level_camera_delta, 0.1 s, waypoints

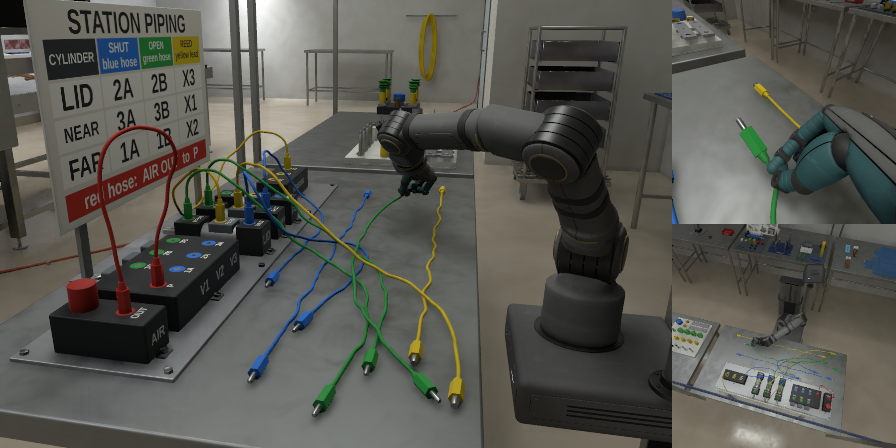R 153 328 1203, -31 78 55, 93 14 33, 0, tips 10 36 96, 17 28 95, 5 36 63. Base. Camera 357, 0 31 95, 100 0 0

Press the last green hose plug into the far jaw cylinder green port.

R500500500500500500556t501464504i495573503m500500500 B501501500
